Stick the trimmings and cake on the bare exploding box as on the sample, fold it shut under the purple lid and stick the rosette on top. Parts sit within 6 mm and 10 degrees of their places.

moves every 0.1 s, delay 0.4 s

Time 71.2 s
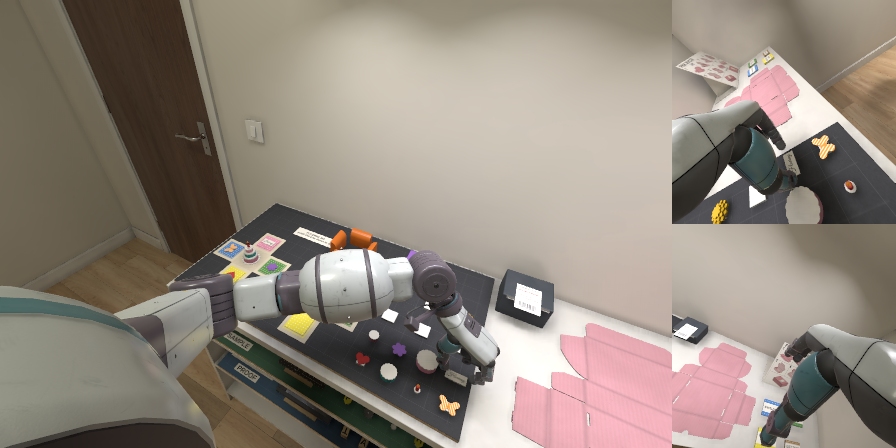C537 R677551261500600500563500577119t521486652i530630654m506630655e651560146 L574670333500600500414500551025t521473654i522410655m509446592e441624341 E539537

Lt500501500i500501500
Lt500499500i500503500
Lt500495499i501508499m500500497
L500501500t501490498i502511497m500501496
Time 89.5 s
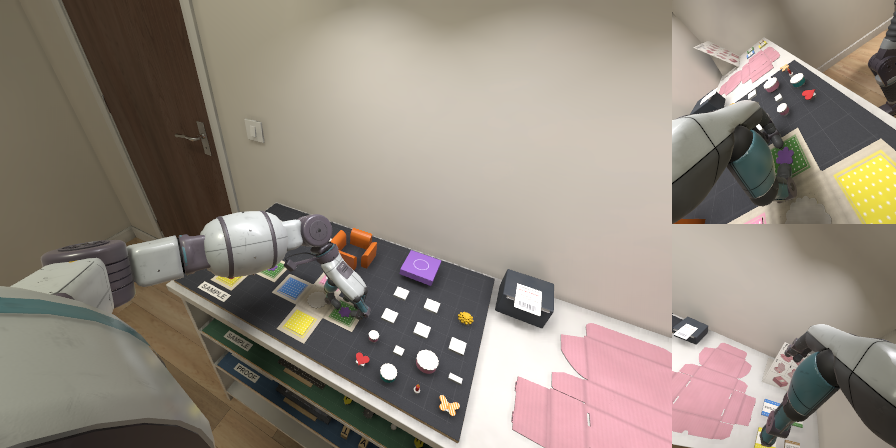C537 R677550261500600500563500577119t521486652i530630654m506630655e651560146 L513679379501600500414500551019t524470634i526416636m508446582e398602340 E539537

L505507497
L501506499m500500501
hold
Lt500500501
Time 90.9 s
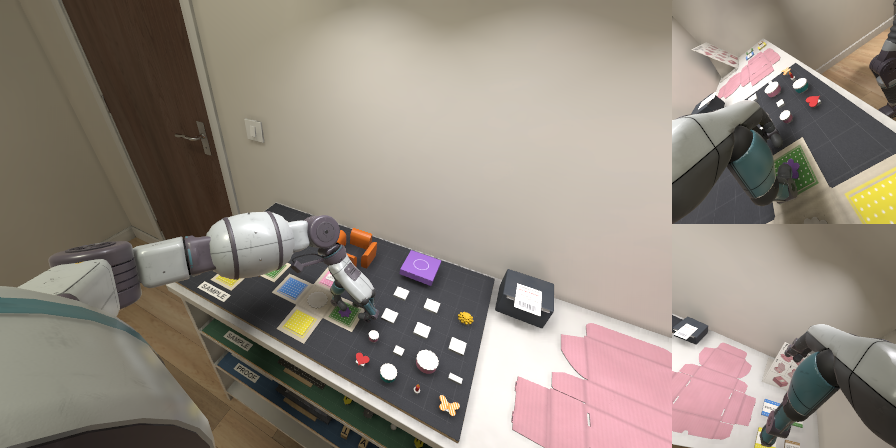C537 R677550261500600500563500577119t521486652i530630654m506630655e651560146 L517677376500600500415500553019t524469634i525414635m508446593e400603340 E539537

L504496472499519500500
L504498472500519500500
L504501471500519501500
L504504472499519501500
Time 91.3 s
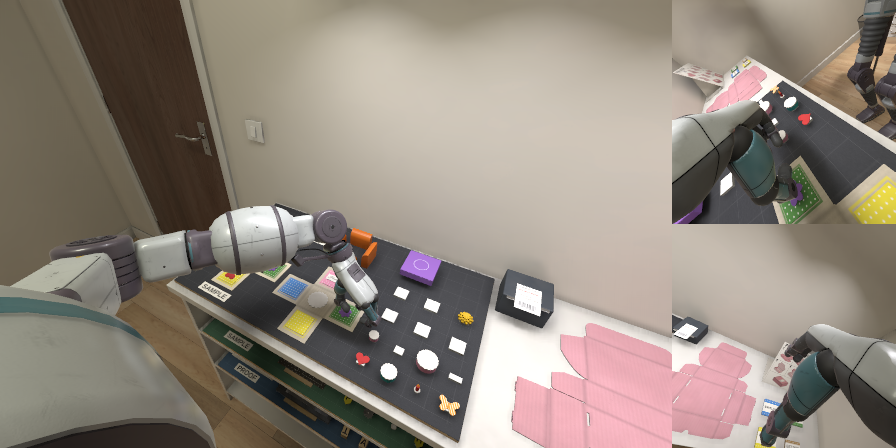C537 R677551261500600500563500577119t521486652i530630654m506630655e651560146 L518670368501600501427500568019t525469634i525414635m508446593e401601342 E539537

L504507473499518501500
L504509477500516500500
L503513482500512500500
L502515487499508500500
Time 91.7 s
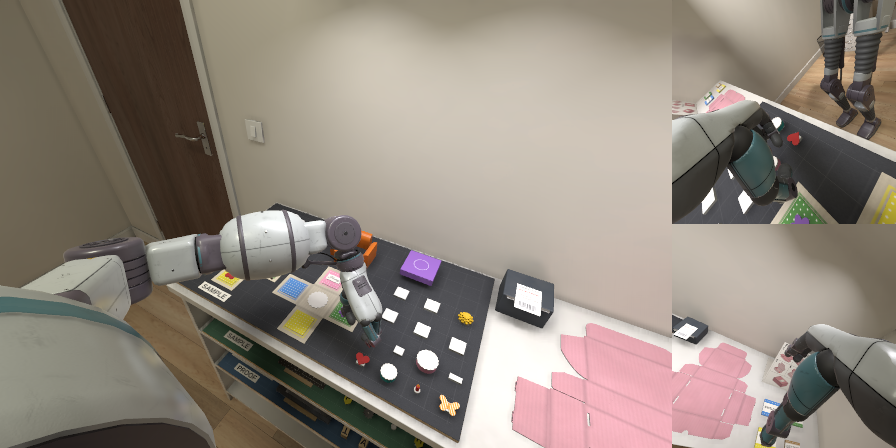C537 R677550261500600500563500577119t521486652i530630654m506630655e651560146 L520669356501600501449500586019t525469634i525414635m508446593e405604343 E539537

L501514493499504501500
L500511498
L500507501
L500506500
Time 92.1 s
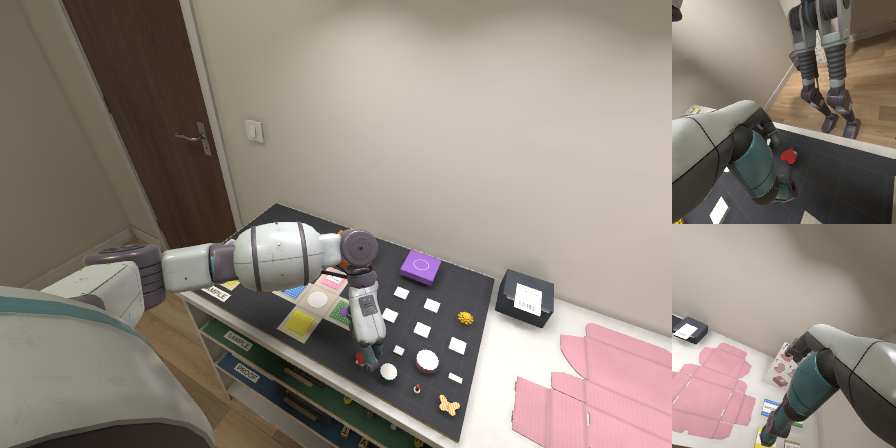C537 R677551261500600500563500577119t521486652i530630654m506630655e651560146 L521673346501600501470500595019t525469634i525414635m508446593e410608343 E539537

hold
hold
hold
L500499499500501500500t499498499i500501500
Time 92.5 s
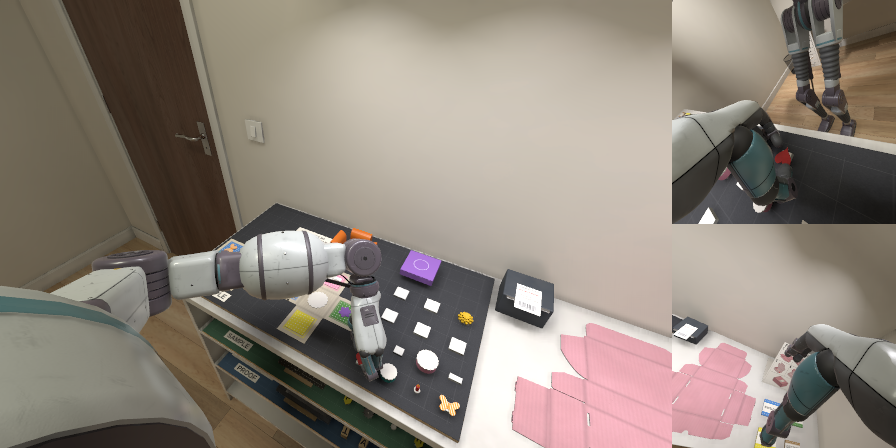C537 R677551261500600500563500577119t521486652i530630654m506630655e651560146 L521678344500600500473500596019t525469634i525414635m508446593e412610343 E539537

Lt500495499i501505500
Lt500495500
L500500499i500505500
Lt500502500i500504500
Li500504500
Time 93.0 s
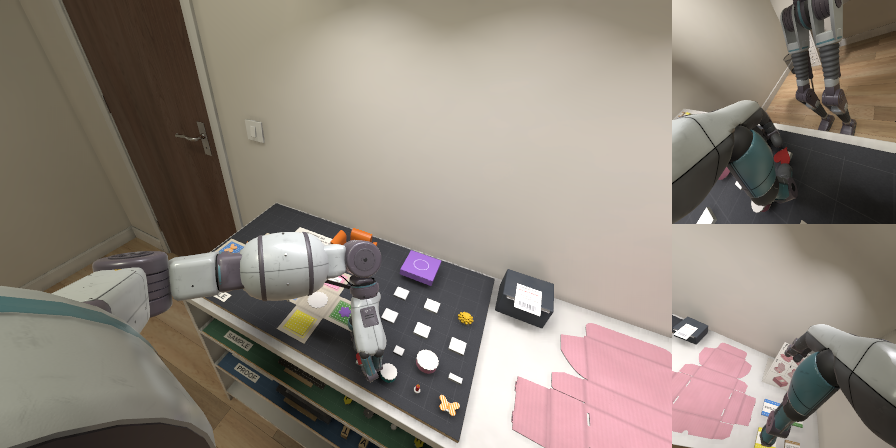C537 R677551261500600500563500577119t521486652i530630654m506630655e651560146 L521679344500600500473500596019t524469634i525415635m508446593e412610343 E539537

Li501505500
hold
Li500505500
Lt500499500i499500500
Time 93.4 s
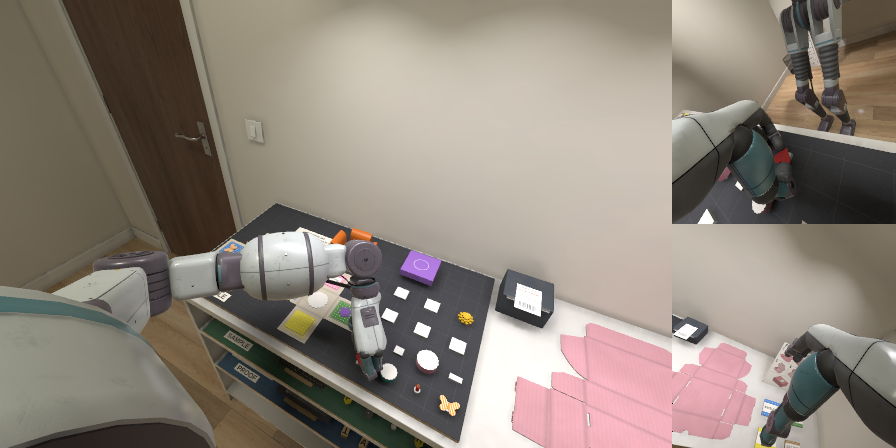C537 R677551261500600500563500577119t521486652i530630654m506630655e651560146 L521678344500600500474500597013t524467634i526421635m508446593e412610343 E539537

L500500501t500497499i500502499m500500498
L500499501t501495498i501503498m500501496
L500498500t500496499
L500497500t500496499i501506498m500500496
L498496501501497500500i501506498m500500496
